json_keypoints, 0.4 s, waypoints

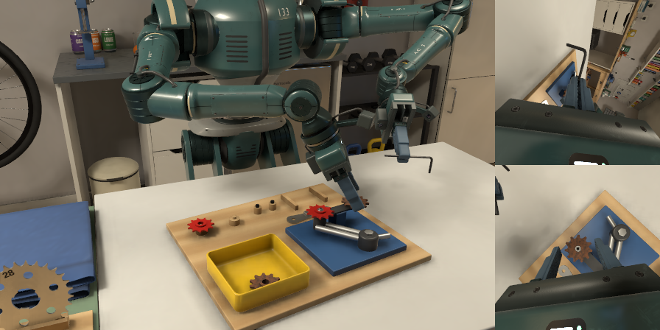R 555 29 879, 20 45 -87, 91 -42 0, 62. L 515 160 926, 80 -35 -49, 45 -19 87, 3. Base. Camera 1187 -393 1271, -87 29 -41, 32 95 -1
{"right": {"points": [530.3, -25.3, 983.6, 517.3, 46.1, 879.7, 591.9, 12.0, 879.3]}, "left": {"points": [419.2, 202.9, 985.0, 519.9, 158.2, 936.0, 509.5, 162.6, 916.0]}, "base": [0.0, 0.0, 0.000]}

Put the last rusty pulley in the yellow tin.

{"right": {"points": [531.8, -24.1, 976.4, 518.7, 47.6, 872.6, 593.2, 13.3, 872.0]}, "left": {"points": [419.2, 203.5, 984.7, 519.2, 158.4, 935.0, 510.0, 162.3, 917.2]}, "base": [-0.5, -0.3, 0.000]}
